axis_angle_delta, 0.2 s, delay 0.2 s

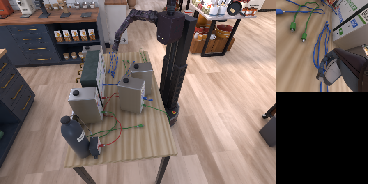R 349 -489 912, -2 -20 -98, 76 64 -15, 0, tips 14 28 91, 17 42 92, 5 37 57, -8 34 51, -18 34 46. Base. Camera 933 955 1830, -36 -60 -71, -85 52 0

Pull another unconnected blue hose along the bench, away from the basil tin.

position: -0.8 -1.7 -2.6; rotation: -0.33 0.88 -0.34 2.0; thumb: 0.1 0.5 -0.2; index: 0.0 -0.4 -0.3; middle: 0.0 0.0 0.0; ring: 0.0 0.0 0.0; little: 0.0 0.0 0.0
base: 0.0 0.0 0.0
